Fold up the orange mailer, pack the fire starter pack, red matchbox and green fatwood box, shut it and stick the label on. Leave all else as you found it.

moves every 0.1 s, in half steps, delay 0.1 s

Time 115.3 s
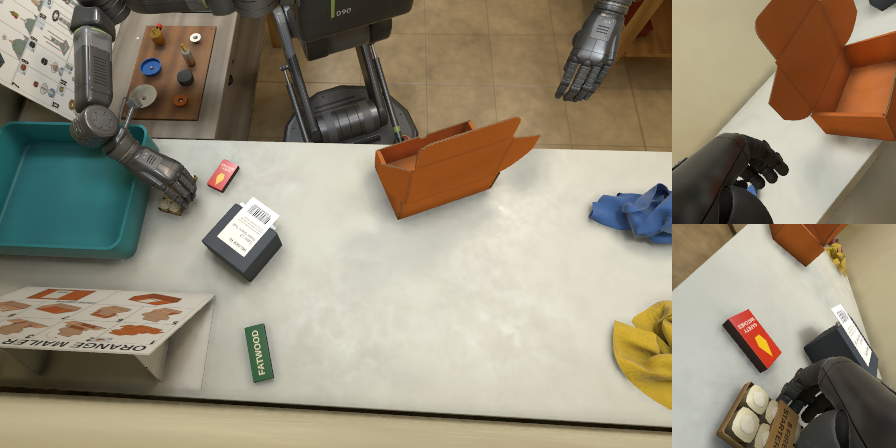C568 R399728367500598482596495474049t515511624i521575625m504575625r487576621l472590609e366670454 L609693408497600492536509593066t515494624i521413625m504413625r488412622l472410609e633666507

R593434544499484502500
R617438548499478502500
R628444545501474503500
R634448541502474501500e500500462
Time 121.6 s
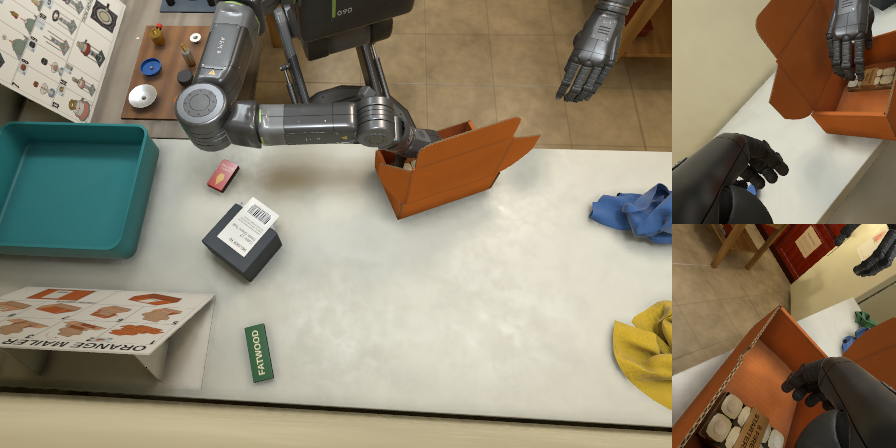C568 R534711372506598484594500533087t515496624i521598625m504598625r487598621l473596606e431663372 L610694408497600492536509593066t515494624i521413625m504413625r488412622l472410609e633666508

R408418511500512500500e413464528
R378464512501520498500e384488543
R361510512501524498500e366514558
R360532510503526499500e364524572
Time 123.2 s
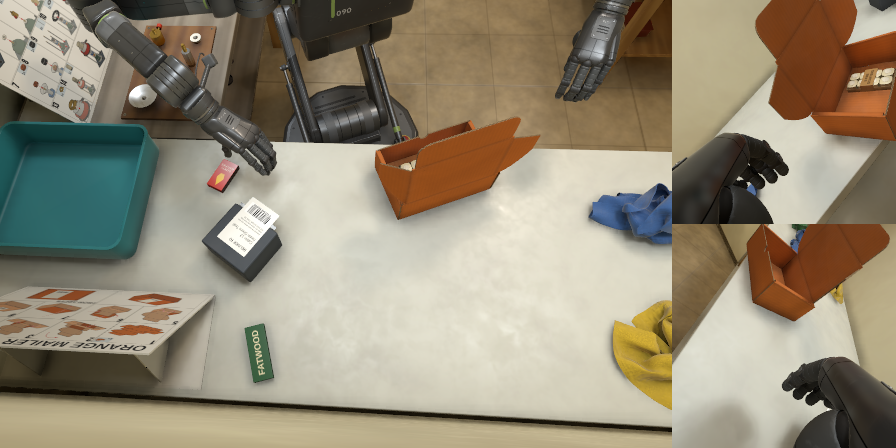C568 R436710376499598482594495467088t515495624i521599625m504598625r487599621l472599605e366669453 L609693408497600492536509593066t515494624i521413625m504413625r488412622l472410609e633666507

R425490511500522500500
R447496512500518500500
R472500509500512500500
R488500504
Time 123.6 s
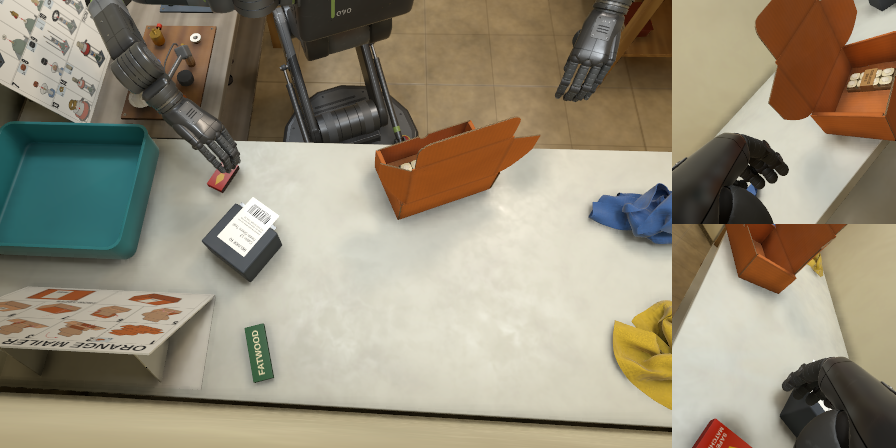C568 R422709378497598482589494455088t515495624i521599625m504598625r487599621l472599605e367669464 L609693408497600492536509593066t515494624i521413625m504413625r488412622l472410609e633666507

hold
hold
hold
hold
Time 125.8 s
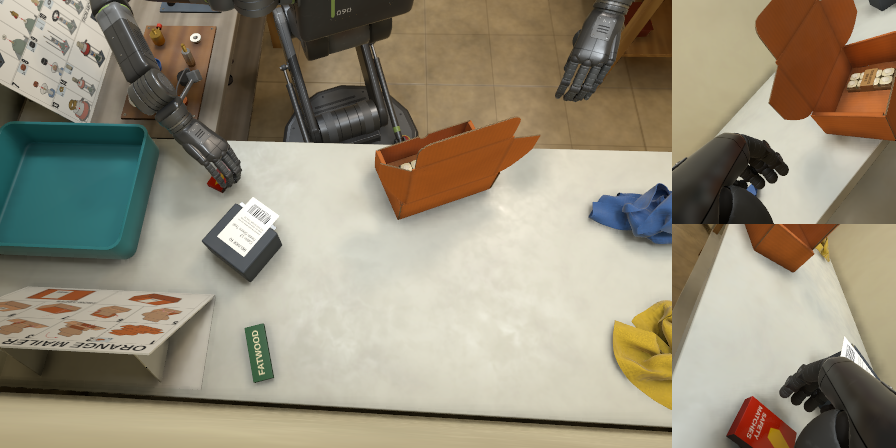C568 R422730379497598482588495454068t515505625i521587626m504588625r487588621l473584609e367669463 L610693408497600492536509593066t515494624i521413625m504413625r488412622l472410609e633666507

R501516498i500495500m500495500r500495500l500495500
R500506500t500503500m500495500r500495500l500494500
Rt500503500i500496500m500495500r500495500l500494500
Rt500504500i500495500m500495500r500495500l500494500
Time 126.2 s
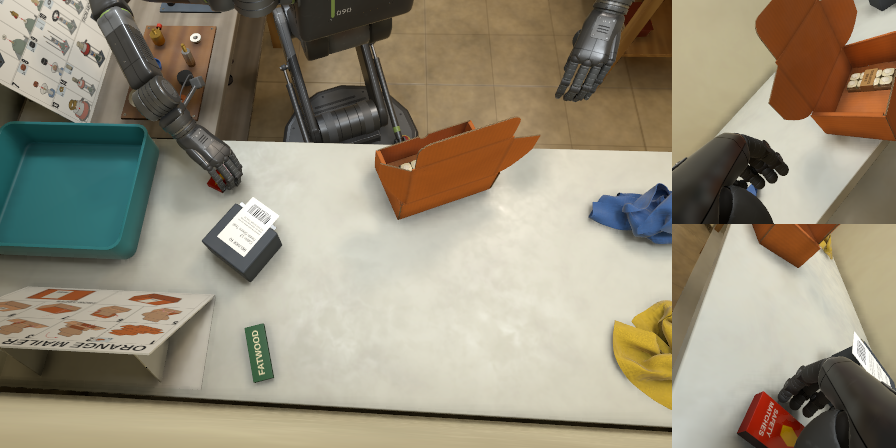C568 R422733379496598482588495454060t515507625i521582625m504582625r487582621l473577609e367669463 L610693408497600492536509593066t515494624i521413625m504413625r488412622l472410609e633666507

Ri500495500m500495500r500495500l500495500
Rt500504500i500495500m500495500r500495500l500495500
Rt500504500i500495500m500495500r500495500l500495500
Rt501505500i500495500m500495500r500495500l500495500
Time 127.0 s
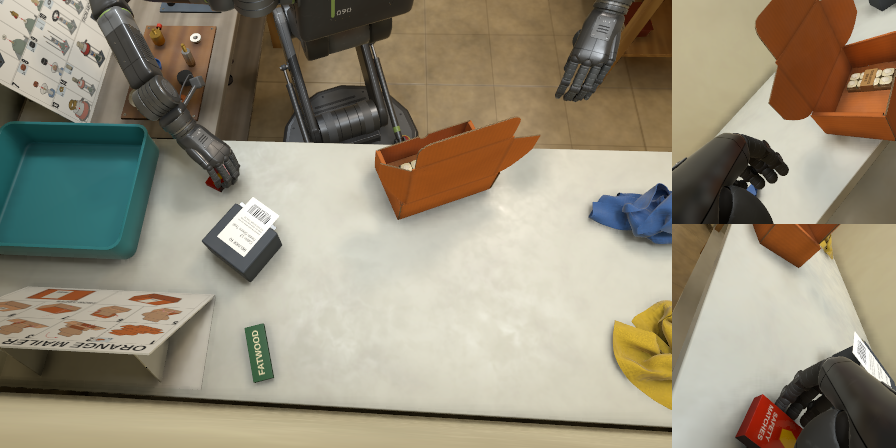C568 R422733379496598482588495454041t515515625i521570626m504570626r487569621l473564609e367669463 L610693408497600492536509593066t515494624i521413625m504413625r488412622l472410609e633666507

Rt500505499i500498499m500499499r500495500l500503500
Rt501511499i500496499m500499499
Rt501516497i500494498m500497498r500499500
Rt501517497i500493498r500499500
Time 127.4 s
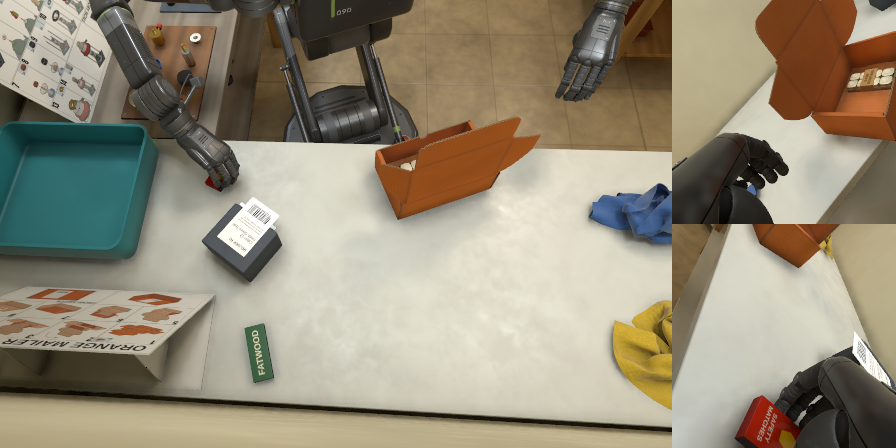C568 R422733379496598482588495454038t515516625i521569626m504570625r487566622l473566609e367669463 L610693408497600492536509593066t515494624i521413625m504413625r488412622l472410609e633666507

Rt501517497i500491498m500494499r500498499l500498500
Rt500516497i499490498
hold
R503496499
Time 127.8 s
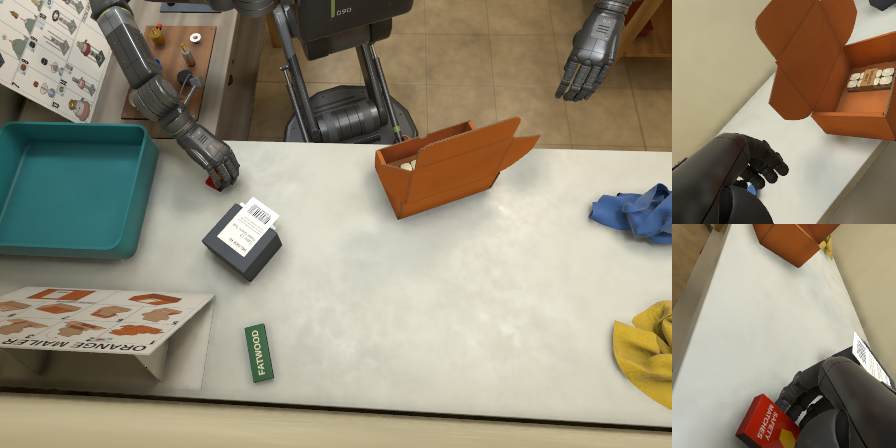C568 R422733379497598482588495454037t516517624i521569626m504569626r487566621l473564609e367669463 L610693408497600492536509593066t515494624i521413625m504413625r488412622l472410609e633666507

R517480499500498500500
R539460498500492500500
R574446500500472500500
R604444499500454500500
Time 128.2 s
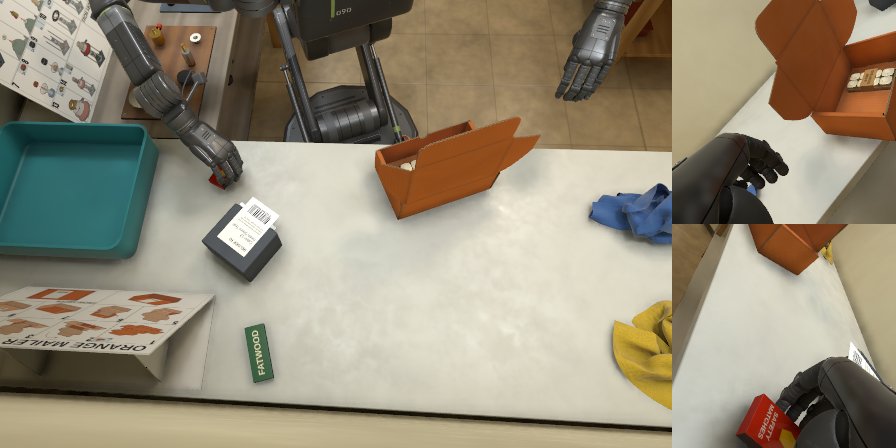C568 R428727379498598482591495459037t515517624i520569626m504569626r487565621l473564609e366668459 L609693408497600492536509593066t515494624i521413625m504413625r488412622l472410609e633666507

R625446500500448500500
R631452500500454500500
R637454500500460500500t499516497i500490498r501500500
R639458500500466500500
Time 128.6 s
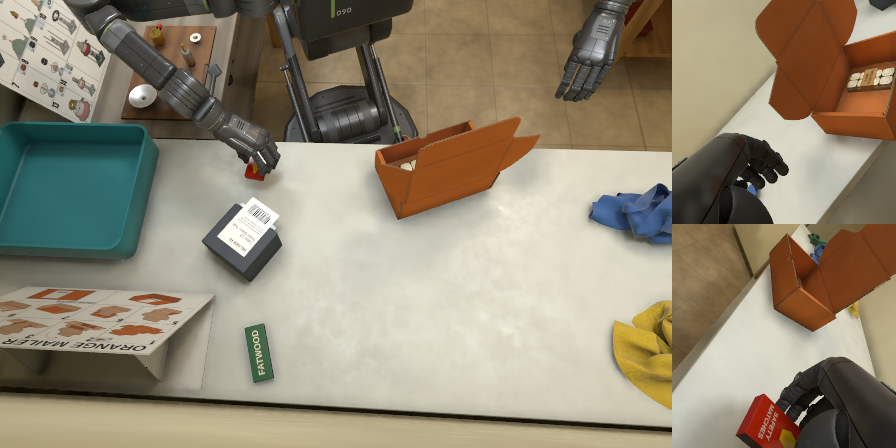C568 R453717378503598482599495490037t515517624i520569626m504569626r487565621l473564609e368668436 L610693408497600492536509593066t515494624i521413625m504413625r488412622l472410609e633666507

R639460500501472498500
R639462500501474498500e565486351
R637466500501476498500e582478357
R637468500500478500500e599472362
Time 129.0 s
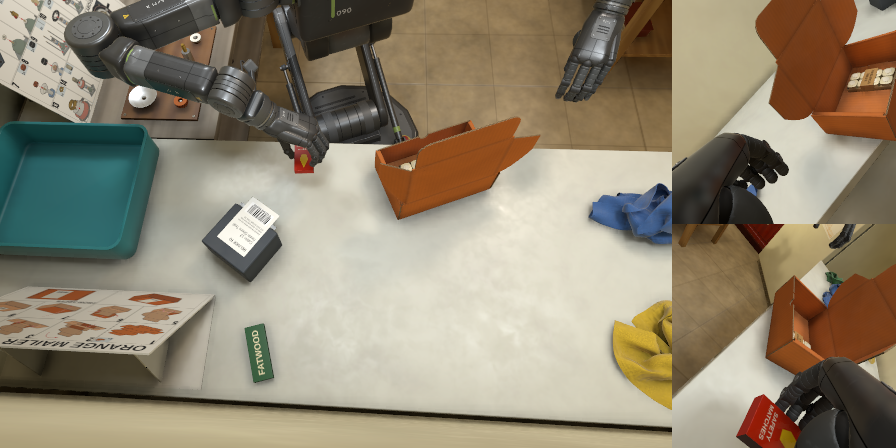C568 R479710378506598483600495508037t514517624i521569626m504569626r488566621l473564609e379665407 L610693408497600492536509593066t515494624i521413625m504413625r488412622l472410609e633666508

R641472501500480500500e609474372
R641474501498482499500e621474387
R643478502499482497500e631476401
R641484501499484497500e634478416
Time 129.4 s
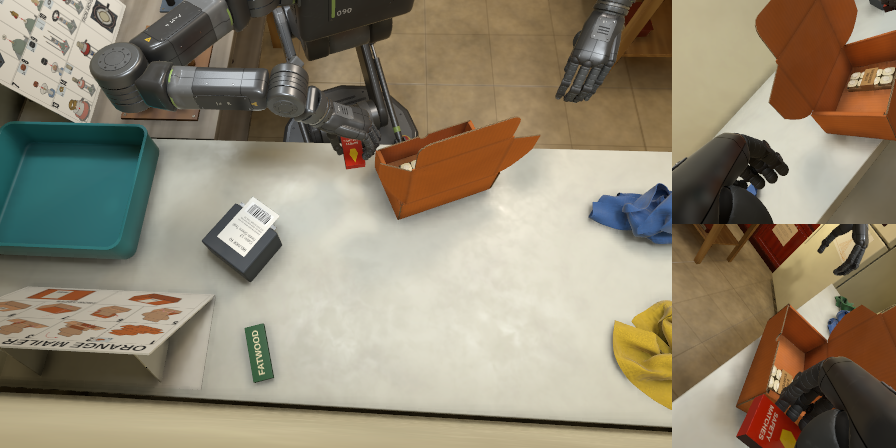C568 R506706378508598484598496520037t514517624i521569626m504569626r488566621l473564609e402660385 L610694408497600492536509593066t515494624i521413625m504413625r488412622l472410609e633666507

R641494501501484498500
R641504501499486497500
R637520500499486497500
R633538500499488497500e633516469
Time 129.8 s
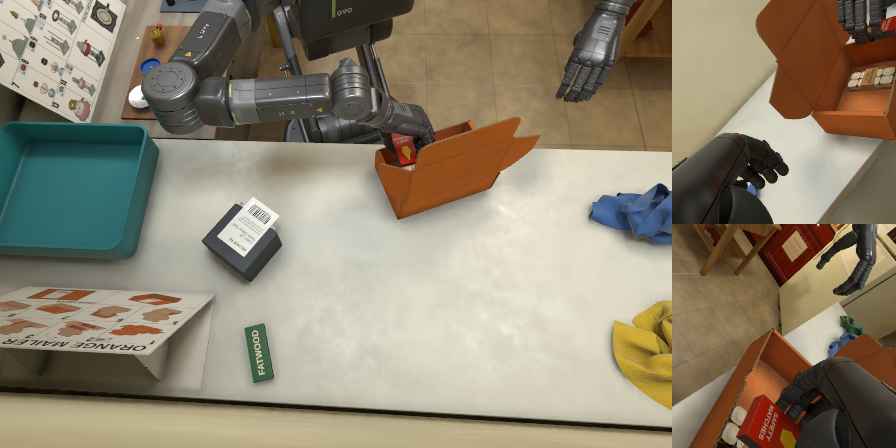C568 R534707379509598485595495530037t514517624i521569626m504569626r488566621l473564609e429659373 L610694408497600492536509593066t515494624i521413625m504413625r488412622l472410609e633666508

R614564498
R595586500
R561592500
R534588499
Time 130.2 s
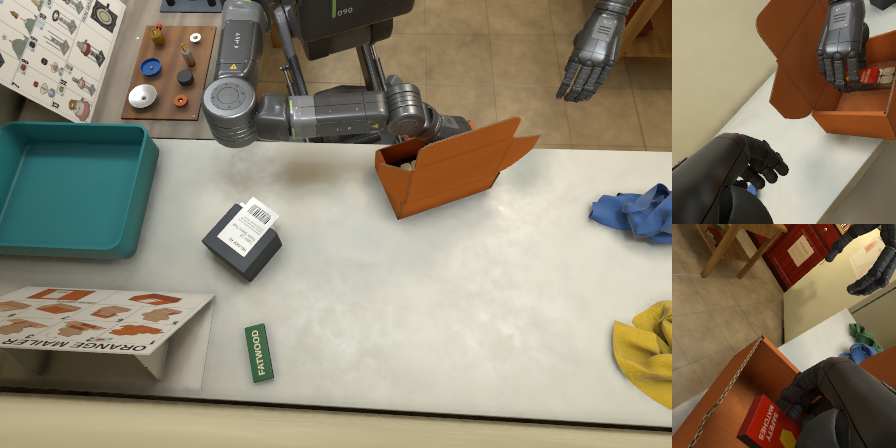C568 R553721379510599486594495533037t514517624i521569626m504569626r488566621l473564609e449666370 L610694408497600492536509593066t515494624i521413625m504413625r488412622l472410609e633666508

R511570498t501516497m501493497r499500500
R503552499
R500528500
hold
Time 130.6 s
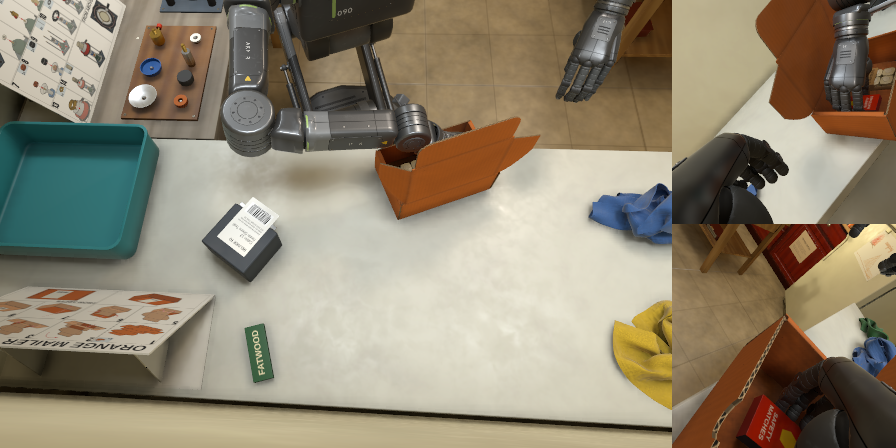C568 R555732378511598485594495533037t515517624i521569626m504569625r487566621l473564609e451673370 L610693408497600492536509593066t515494624i521413625m504413625r488412622l472410609e633666508

hold
hold
R496500499t500508499i500495499m500497499
Rt501500500i500499500m500499500
Rt500499500i500501500m500501500r500501500l500501500
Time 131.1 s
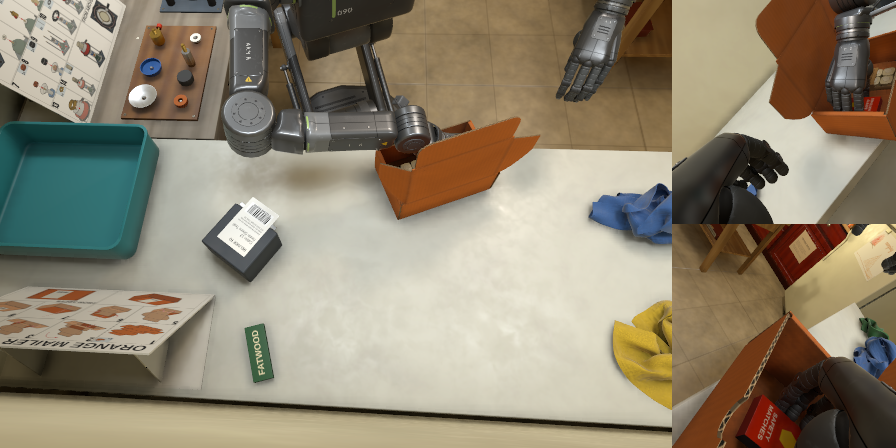C568 R555732378511598485594494533038t515516624i521569626m504569625r487566621l473564609e451673370 L610694408497600492536509593066t515494624i521413625m504413625r488412622l472410609e633666508

R496500501t500499500i500502500m500502500r500502500l500502500
Rt500499500i500503500m500503500r500503500l500503500
Rt500497500i500503500m500503500r500504500l500504500
Rt500492500i500511500m500510500r500513501l500513500
Rt500491500r500515501l500517500
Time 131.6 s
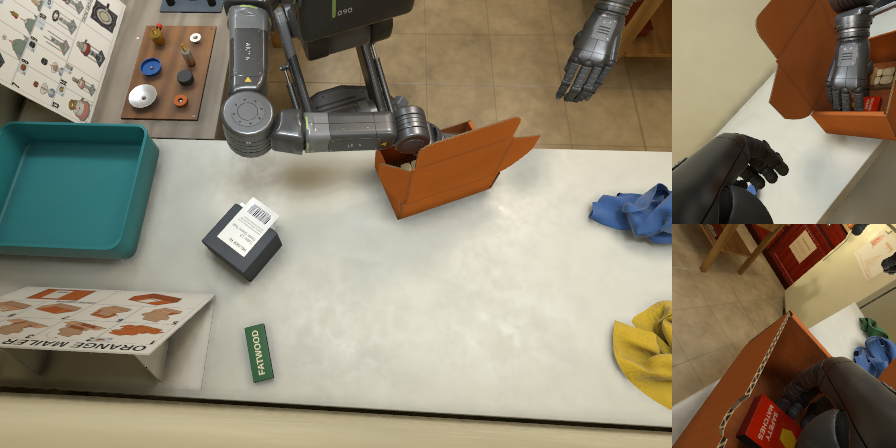C568 R555732378511598485594495533043t515515624i521573626m504573626r487569620l473568609e451673370 L610694408497600492536509593066t515494624i521413625m504413625r488412622l472410609e633666508

Rt501491500r500511501
Ri500502500
hold
hold
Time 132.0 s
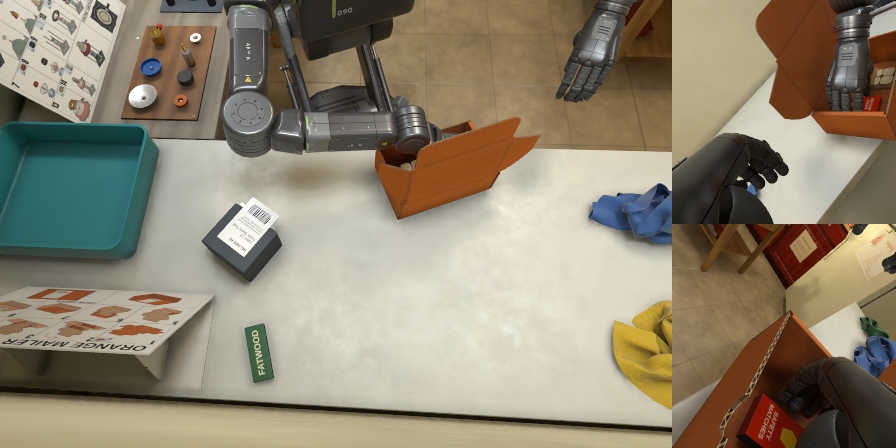C568 R555732378510598485594495533059t515507624i521582626m504581626r487582622l473584609e451673370 L610694408497600492536509593066t515494624i521413625m504413625r488412622l472410609e633666507

Rt501502500i500499499
R496498501t501506500m500500499
R494498500t501513499i500496499m500498499e500494500
R494498500t501519498i500493499m500496499
Rt500501500i500501500m500501500
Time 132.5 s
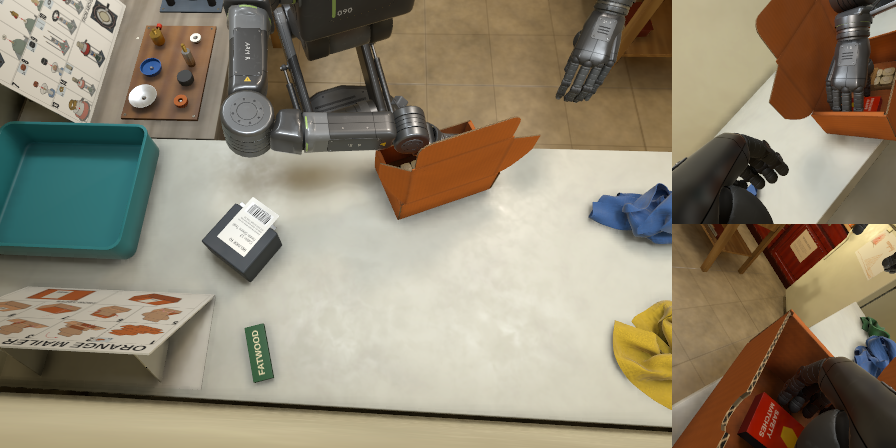C568 R554732378510598485594495533050t515515624i521579625m504580625r487582622l473584609e451673370 L610694408497600492536509593066t515494624i521413625m504413625r488412622l472410609e633666508

hold
R498498499t500490501i500505501
hold
Rt500496500
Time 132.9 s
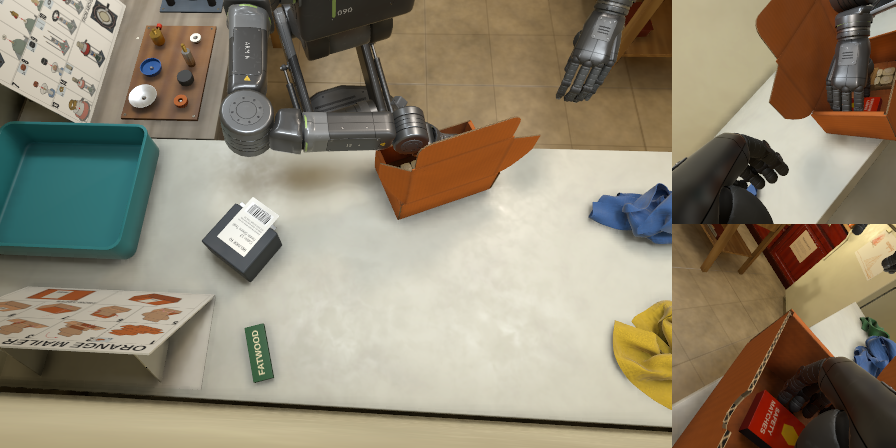C568 R554732378511598485594495533053t515513624i521582626m504581625r487582622l473584609e450672370 L610694408497600492536509593066t515494624i521413625m504413625r488412622l472410609e633666508

R496494501t500494501i500502500m500503501r500502500l500502500
R488470504t500488500i500507500m500508501r500508500l500507500
R477438507t500482499i500513500m500513500r500513500l500511498
R449412514t500484499i500514500m500516499r501516500l500513496
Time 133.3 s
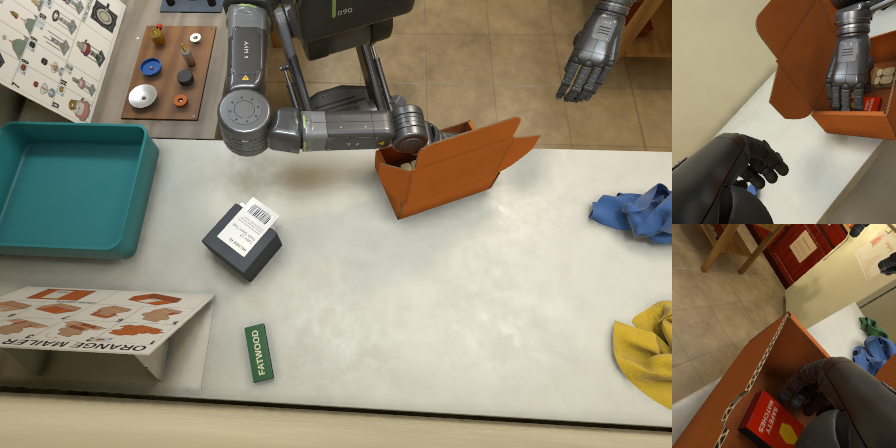C568 R553727378511598485594495532072t515502624i521589626m504589626r487589622l473591608e448670370 L610694408497600492536509593066t515494624i521413625m504413625r488412622l472410609e633666508

R418404519i500512500m500513500l499510496e420444505
R386414519t500496500r500507500e392450514
R369426513m500503500e375462526
R358442503e365480539
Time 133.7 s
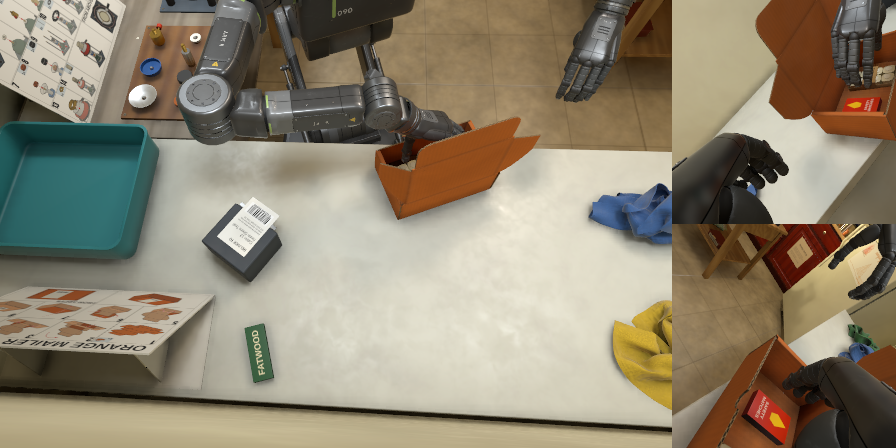C568 R534711381511598485594494532095t515492624i521601626m504601626r487601622l472601604e429661373 L610693408496600492536509593066t515494624i521413625m504413625r488412622l472410609e633666508

R356452489499502502500e363492551
R357464475499504502500e365502562
R357474460499506502500e373510571
R362484441498508499500e388514576
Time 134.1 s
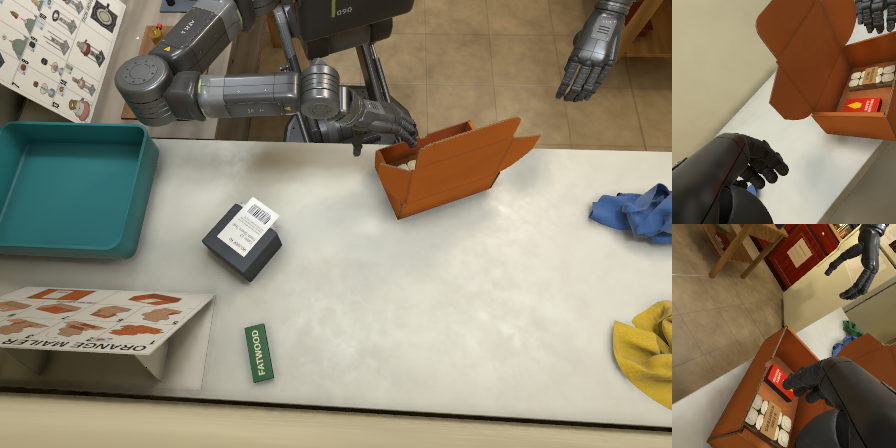C568 R507704377511598484595495530095t515492624i521601626m504602625r487602622l472601604e403661384 L610694408496600492536509593066t515494624i521413625m504413625r488412622l472410609e633666508

R369492426497510501500
R378498410496512501500
R390504400496514501500
R401508386496518501500
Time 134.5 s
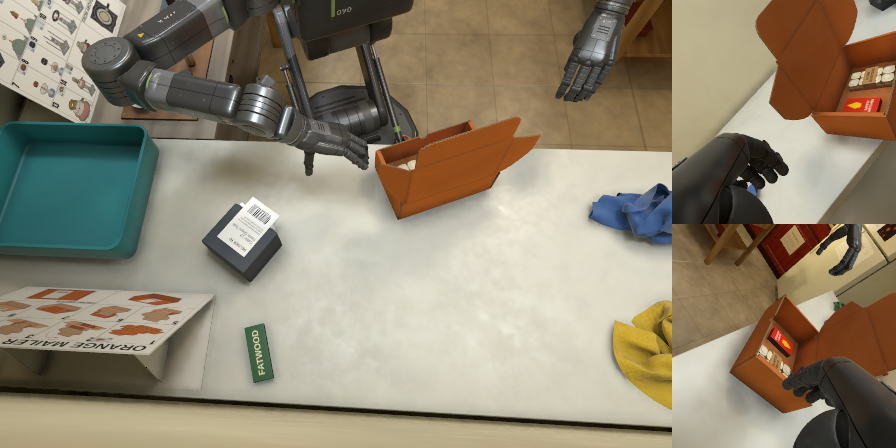C568 R484703361510598481597495523095t515492624i521601626m504602625r487602622l472601604e388664396 L610693408497600492536509593066t515494624i521413625m504413625r488412622l472410609e633666508

R412510380494520500500
R424514375491524501500e500502500
R430514369489526501500e510498489
R440514366489528501500
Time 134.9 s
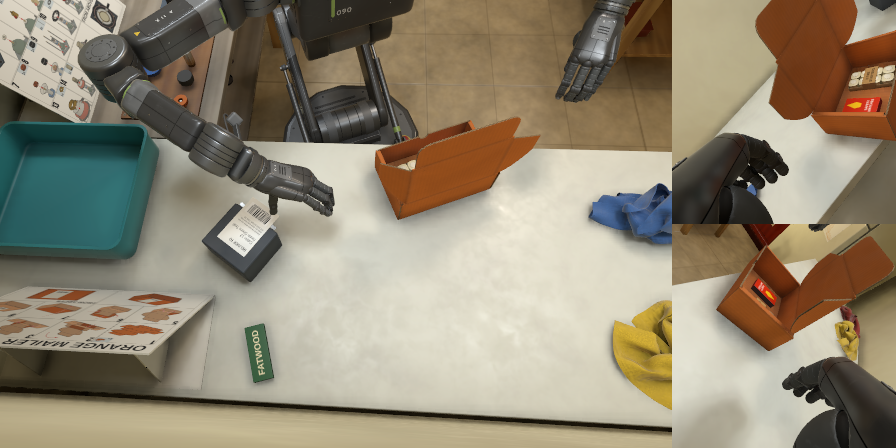C568 R469706337507597475599495509095t515492624i521601626m504602625r487602622l472601604e387665398 L610694408497600492536509593066t515494624i521413625m504413625r488412622l472410609e633666508

R447512362489530502500
R454512360489532502500
R457512359486536504500
R459510358486536504500e556500453
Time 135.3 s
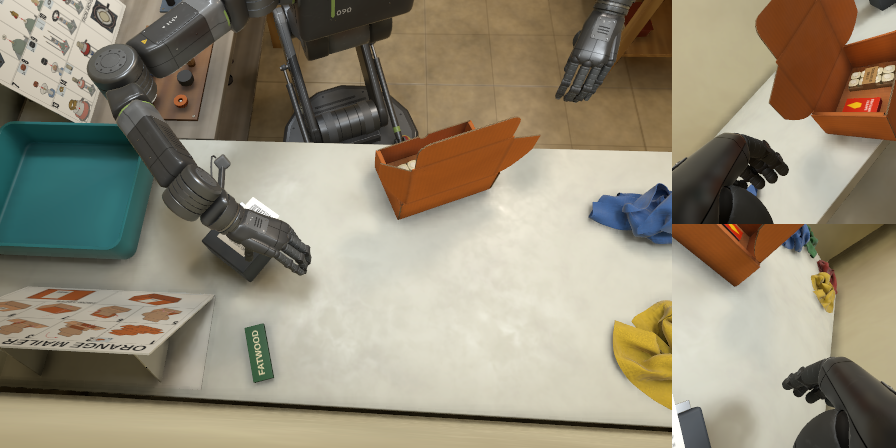C568 R459708311500595468599496489095t515492624i521601626m504602625r487602622l472601604e394666391 L610693407497600492536509593066t515494624i521413625m504413625r488412622l472410609e633666508

R464506363486536504500e563496452
R467502379488532504500
R473498398490526505500
R479496423491518503500
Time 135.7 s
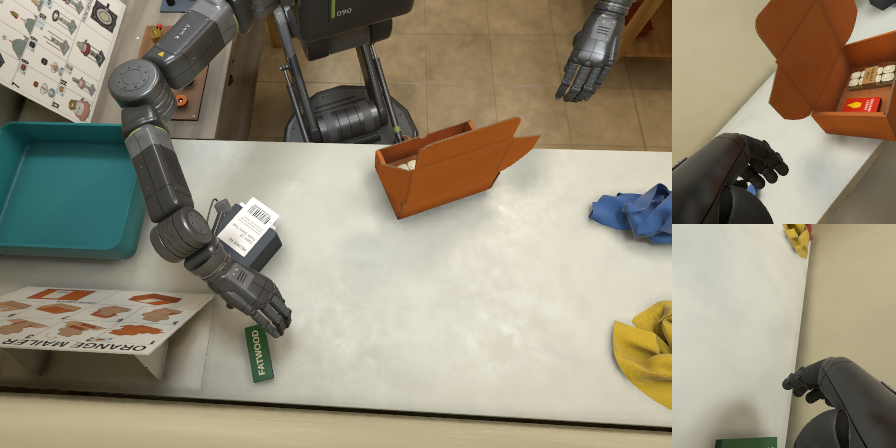C568 R452710287491593464595497469095t515492624i521601626m504602625r487602622l472601604e406666382 L610694407497600492536509593066t515494624i521413625m504413625r488412622l472410609e633666508

R484494446493512502500
R491496472495508503500
R498496489497504501500
hold
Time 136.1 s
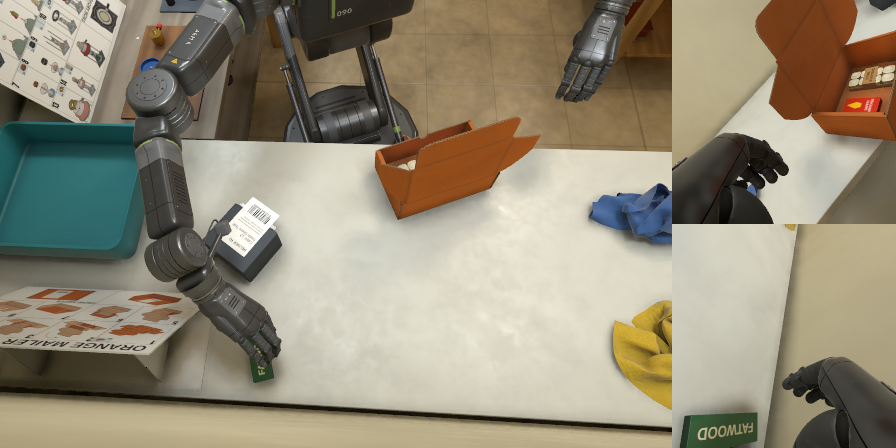C568 R450709280487591462593498463095t515492624i521601626m504602625r487602622l472601604e412666379 L610693408497600492536509593066t515494624i521413625m504413625r488412622l472410609e633666508

hold
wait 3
R499496504
hold
hold
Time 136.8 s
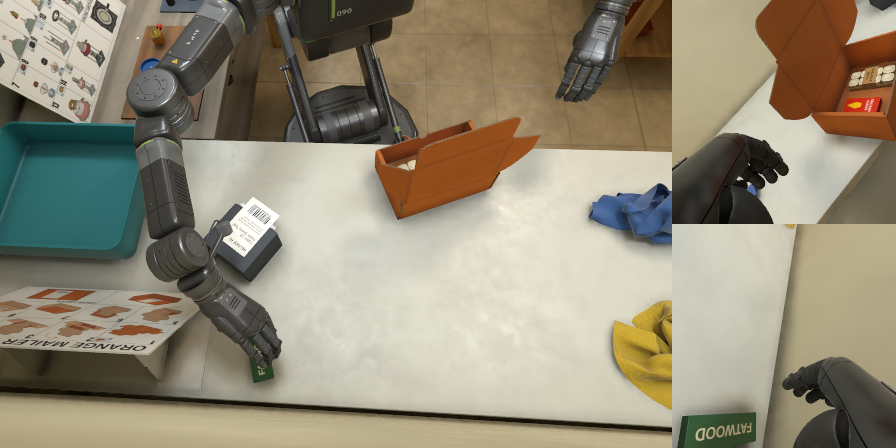C568 R450709280487591461593497463095t515492624i521601626m504602625r487602622l472601604e411666379 L610694408497600492536509593066t515494624i521413625m504413625r488412622l472410609e633666508

hold
R497536501
R497574501500498500500
R497596501
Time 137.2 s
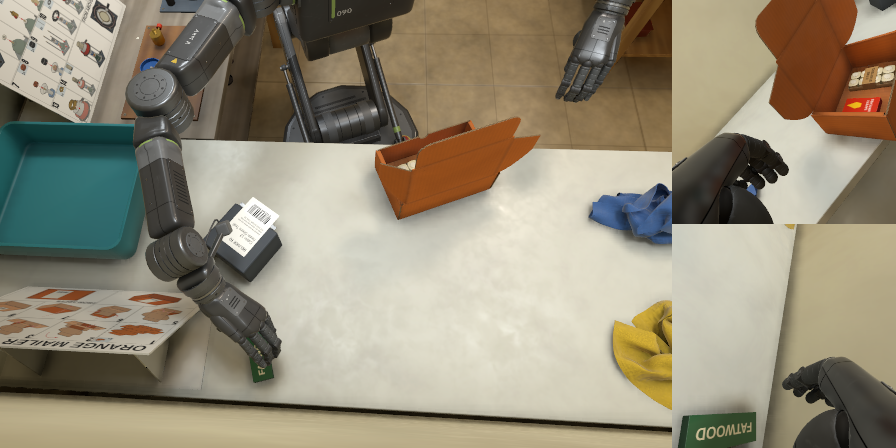C568 R449713280487591461593498463095t515492624i521601626m504602625r487602622l472601604e412670379 L610693408497600492536509593066t515494624i521413625m504413625r488412622l472410609e633666508

R497582501e507534498
R499550502
hold
hold
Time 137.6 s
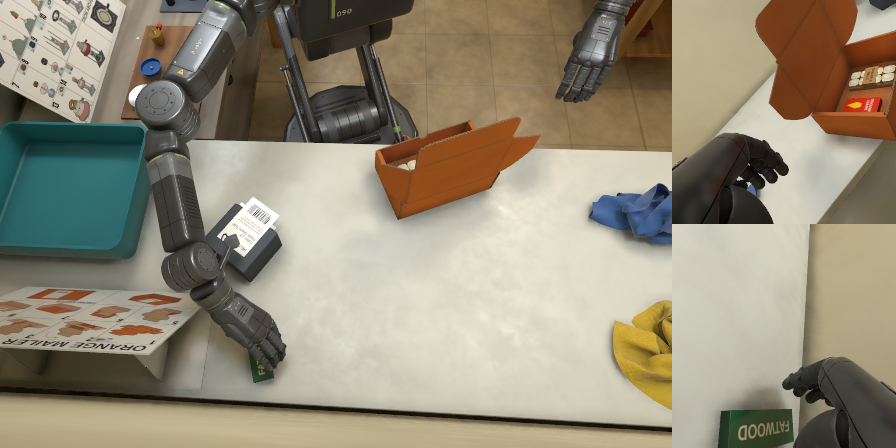C568 R449727280488591461593497464095t515492624i521601626m504602625r487602622l472601604e412674379 L610694407497600492536509593066t515494624i521413625m504413625r488412622l472410609e633666508

R499498502
hold
R499508502t500507501i500496500m500495500r500496500l501497502
R499524502
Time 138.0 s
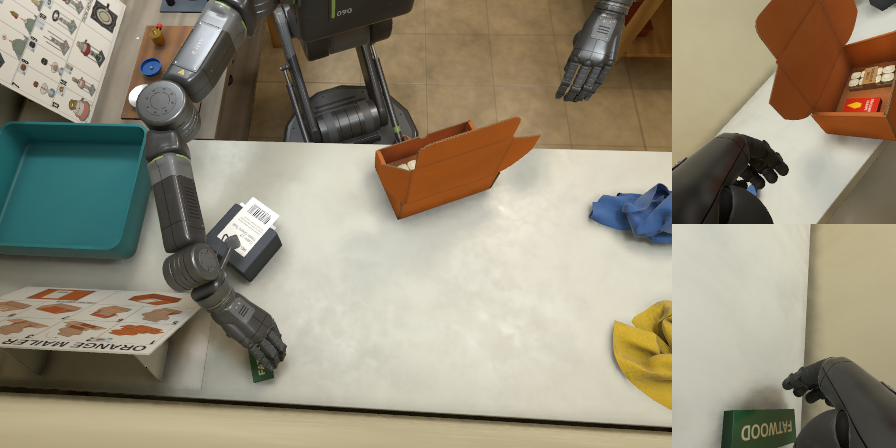C568 R449727280488591461593497464094t515492624i521601626m504602625r487602622l472601604e413674379 L610693408497600492536509593066t515494624i521413625m504413625r488412622l472410609e633666508

R499534504500498500500t500506500m500495500r500496500l500496502
R499528502t500503499i500498499m500495500r500496500l500495502
R499514502t500503499i500497499m500495500r500496500l500495502
Rt500505500i500496500m500495500r500496500
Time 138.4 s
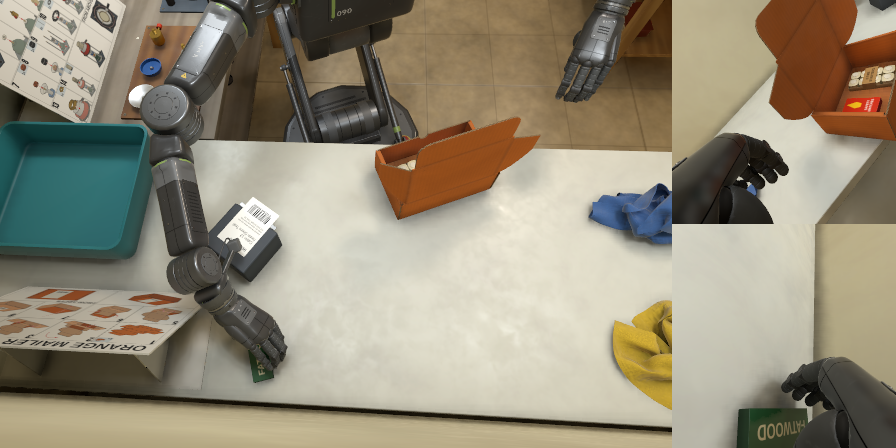C568 R449733280488591461594497465080t515500624i521595626m504595625r487596622l472594607e413677378 L610694407497600492536509593066t515494624i521413625m504413625r488412622l472410609e633666508

Rt500506500i500495500m500495500r500496500l500496501
Rt500507500i500494500m500495500r500496500l500492501
Rm500495500r500496500
Rt500505500i500494500m500495500r500496500l500494500
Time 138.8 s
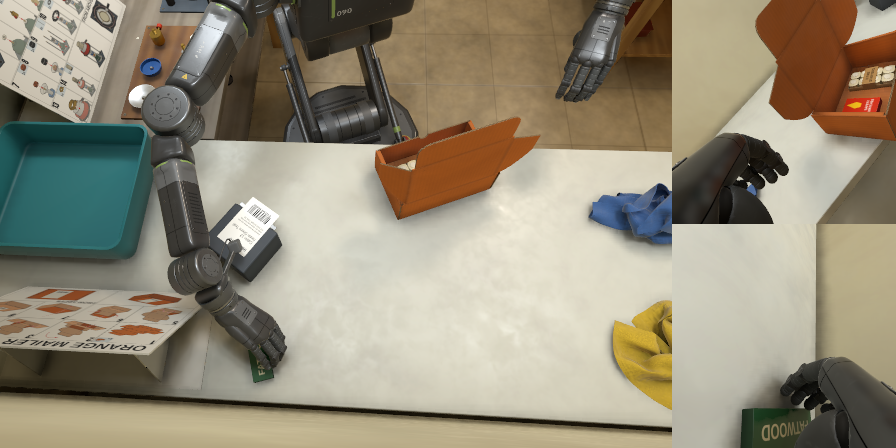C568 R449733280488591461594497465068t515506624i521590625m504588625r487591622l473586609e413677378 L610693408497600492536509593066t515494624i521413625m504413625r488412622l472410609e633666508

Rt500505500i500494500m500495500r500496500l500495500
Rt500505500i500494500m500495500r500496500l500495500
Rt500504500i500494500m500495500r500495500l500495500
Rt500504500i500494500m500495500r500495500l500495500
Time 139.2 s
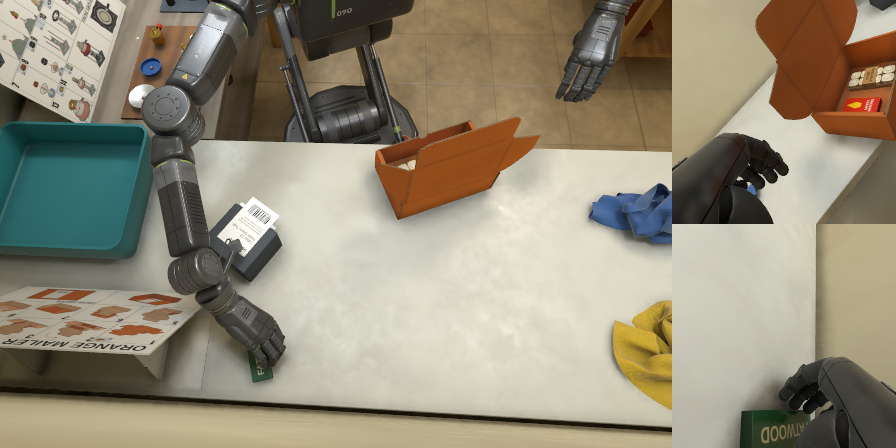C568 R449733280488591461594497465057t515512624i521584625m504583625r487586622l473580609e413677378 L610694408497600492536509593066t515494624i521413625m504413625r488412622l472410609e633666508

Rt500504500m500495500r500495500l500495500
Rt500504500i500495500m500495500r500495500l500495500
Rt500499500i500495500m500501500r500495500l500495500
Rr500495500l500495500
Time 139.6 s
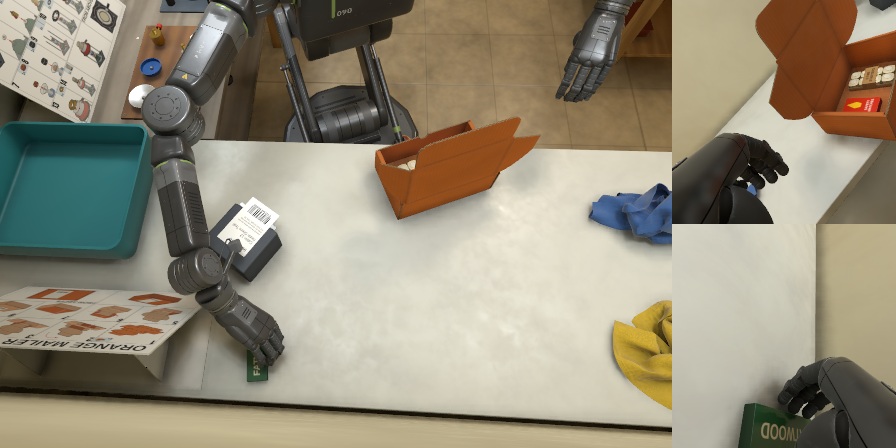C568 R449733280488591461594497465049t515515624i520580625m504578625r487580622l473573609e413677378 L610694408497600492536509593066t515494624i521413625m504413625r488412622l472410609e633666508

Ri501495500r500495500l500495500
Ri501495500r500495500l500495500
Rr500494500l500495500
Ri500495500r500494500l500495500
